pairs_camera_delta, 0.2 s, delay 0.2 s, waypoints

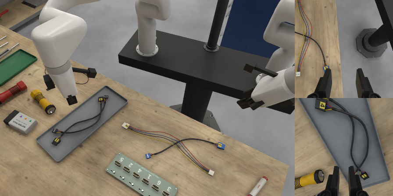R -273 -3 837, 0 63 78, 42 70 -57, 14. L 315 1 730, -41 29 86, 61 -62 50, 38. Camera 785, 0 -63 -78

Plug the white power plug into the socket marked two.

R: position x=-30 y=-86 z=+5 rotation rx=+0.2 ry=+0.0 rz=+0.1 | L: position x=-90 y=+17 z=+38 rotation rx=+3.3 ry=-5.1 rz=+2.4
